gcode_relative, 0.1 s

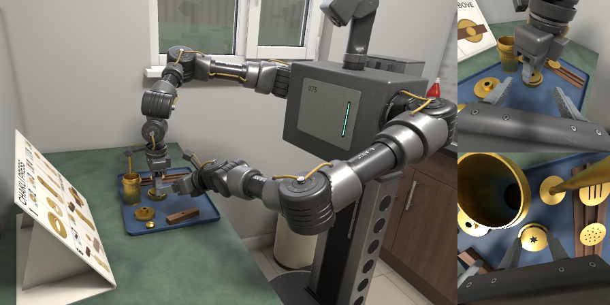R 551 -292 35, 0 0 -100, -16 -99 0, 50. L 520 -220 76, 32 -82 -47, -93 -37 0, 84. Camera 867 647 577, -49 -78 -38, -86 51 5

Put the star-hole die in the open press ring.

T1 G91 G1 X0.1 Y-0.2 Z-0.6 A0.0 B0.0 C0.0 S62.6
